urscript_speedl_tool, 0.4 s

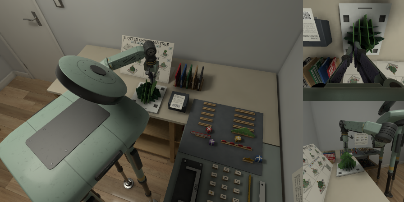R -69 914 927, 0 100 0, -94 0 33, 2. Base. Camera 1097, -7 77 63, 100 9 0

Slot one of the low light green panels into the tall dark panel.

speedl(in_tool([-0.001, 0.000, 0.067, 0.00, 0.00, 0.00]), a=5)
rq_move(255)
set_base([0.000, 0.000, 0.000])
